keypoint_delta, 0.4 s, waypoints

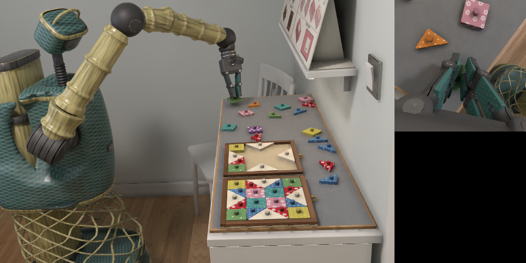R 109 565 1804, 10 94 -33, -96 0 -28, 12. Base. Camera 629, -3 37 93, 100 9 0

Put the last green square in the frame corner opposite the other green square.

R505476456506501510532501507
